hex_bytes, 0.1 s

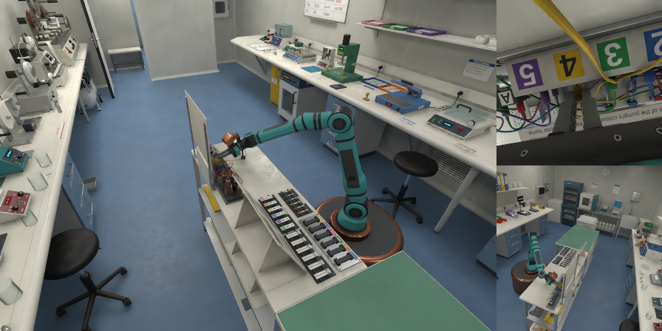R -181 907 1350, -87 28 -40, 41 0 -91, 10. Camera 981, 0 59 81, 100 1 0

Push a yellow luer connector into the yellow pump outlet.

815801806800800800FFF
